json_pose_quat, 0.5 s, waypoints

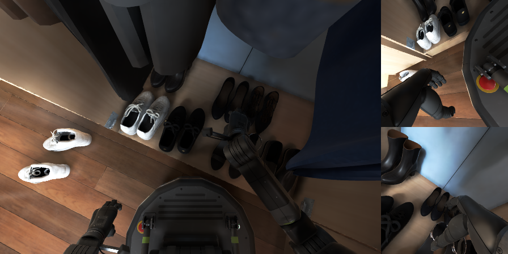R 469 -147 234, 8 8 -99, 92 -38 5, 95, tips 15 -8 124, 21 102 125, 4 102 125, -12 103 122, -28 101 104. L 113 287 170, -33 12 -94, -94 1 33, 63, tips 15 -8 124, 21 -86 125, 4 -86 125, -13 -86 122, -27 -88 110. Base. Head 0 46. Camera 312 0 869, 23 0 -97, 0 -100 0
{"right": {"position": [0.469, -0.147, 0.234], "rotation": [0.008, -0.828, -0.557, -0.057], "gripper": 0.095, "thumb": [0.015, -0.008, 0.124], "index": [0.021, 0.102, 0.125], "middle": [0.004, 0.102, 0.125], "ring": [-0.012, 0.103, 0.122], "little": [-0.028, 0.101, 0.104]}, "left": {"position": [0.113, 0.287, 0.170], "rotation": [0.079, 0.685, -0.706, -0.159], "gripper": 0.063, "thumb": [0.015, -0.008, 0.124], "index": [0.021, -0.086, 0.125], "middle": [0.004, -0.086, 0.125], "ring": [-0.013, -0.086, 0.122], "little": [-0.027, -0.088, 0.110]}, "base": [0.000, 0.000, 0.000], "head": [-0.002, 0.804]}

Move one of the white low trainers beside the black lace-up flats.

{"right": {"position": [0.485, -0.123, 0.262], "rotation": [0.013, -0.797, -0.597, -0.094], "gripper": 0.096, "index": [0.021, 0.102, 0.126], "little": [-0.028, 0.102, 0.104]}, "left": {"rotation": [0.078, 0.685, -0.707, -0.159], "thumb": [0.015, -0.007, 0.124], "index": [0.021, -0.085, 0.125], "middle": [0.004, -0.085, 0.125], "little": [-0.028, -0.090, 0.109]}, "base": [0.000, 0.000, 0.001]}
